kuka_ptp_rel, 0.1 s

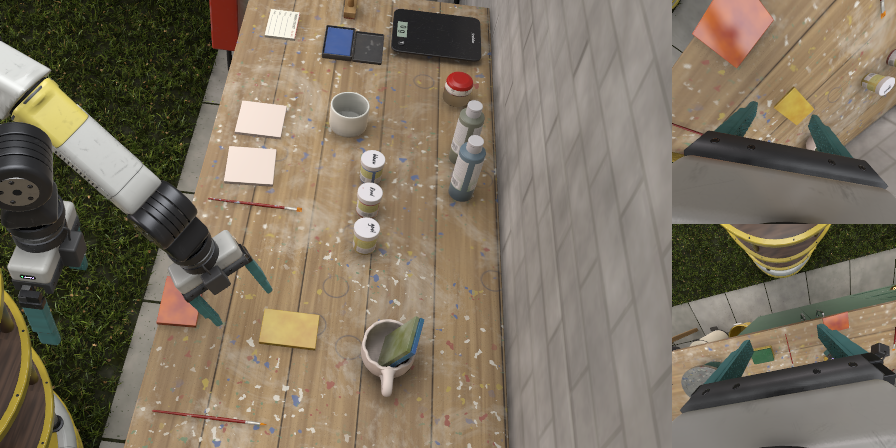R joints -17 8 0 94 -9 81 19, 506 -85 295, 0 0 -100, 0 100 0, 110. L joints -15 33 -1 94 -32 37 -22, 716 68 100, 39 10 -92, 76 53 38, 88. Camera 861 -637 1211, 0 63 -78, 99 10 7

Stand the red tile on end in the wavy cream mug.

L: PTP_REL {A1 0.01, A2 -0.52, A3 0.69, A4 1.30, A5 -0.22, A6 2.05, A7 -2.36}
